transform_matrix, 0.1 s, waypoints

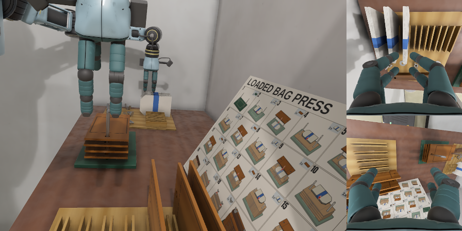R 449 -247 265, -4 37 -93, -10 92 38, 107, tips 19 -62 131, 19 61 131, -19 61 131, -19 -61 131. L 513 478 136, -1 10 -99, 4 -99 -10, 21, tips 19 19 131, 19 -18 131, -19 -19 131, -19 19 131. Base. Camera 517 -639 333, 10 96 -27, 99 -7 10
right matrix: -0.994 -0.100 -0.039 0.449 -0.107 0.922 0.373 -0.247 -0.001 0.375 -0.927 0.265; gripper: 0.107; thumb: 0.019 -0.062 0.131; index: 0.019 0.061 0.131; middle: -0.019 0.061 0.131; ring: -0.019 -0.061 0.131
left matrix: 0.999 0.036 -0.009 0.513 0.037 -0.994 0.101 0.478 -0.005 -0.102 -0.995 0.136; gripper: 0.021; thumb: 0.019 0.019 0.131; index: 0.019 -0.018 0.131; middle: -0.019 -0.019 0.131; ring: -0.019 0.019 0.131
base: 0.000 0.000 0.000

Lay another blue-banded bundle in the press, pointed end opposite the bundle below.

right matrix: -0.995 -0.097 -0.036 0.449 -0.104 0.917 0.384 -0.247 -0.004 0.386 -0.922 0.266; middle: -0.019 0.062 0.131; ring: -0.019 -0.062 0.131
left matrix: 0.999 0.036 -0.009 0.514 0.037 -0.994 0.101 0.478 -0.005 -0.101 -0.995 0.127; gripper: 0.020; thumb: 0.019 0.018 0.131; index: 0.019 -0.018 0.132; middle: -0.019 -0.019 0.132; ring: -0.019 0.018 0.132
